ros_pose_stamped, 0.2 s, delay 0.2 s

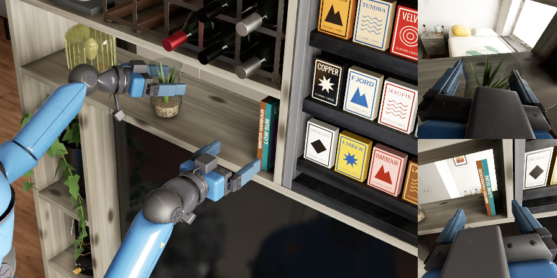R 694 -210 1343, 100 0 0, 0 -100 0, 94. L 859 109 1350, 89 -41 -21, -42 -91 0, 94. Camera -282 -907 2144, 66 52 -53, 63 -78 2
right_pose: {position: {x: 0.6941, y: -0.2097, z: 1.3434}, orientation: {x: 0.707, y: 0.000, z: 0.708, w: 0.000}}
right_gripper: {position: 0.0936}
left_pose: {position: {x: 0.8591, y: 0.1094, z: 1.3499}, orientation: {x: 0.759, y: -0.167, z: 0.614, w: 0.135}}
left_gripper: {position: 0.0936}

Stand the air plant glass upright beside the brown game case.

right_pose: {position: {x: 0.6942, y: -0.2103, z: 1.3435}, orientation: {x: 0.707, y: 0.000, z: 0.708, w: 0.000}}
left_pose: {position: {x: 0.8599, y: 0.1092, z: 1.3497}, orientation: {x: 0.759, y: -0.167, z: 0.614, w: 0.135}}
left_gripper: {position: 0.0876}
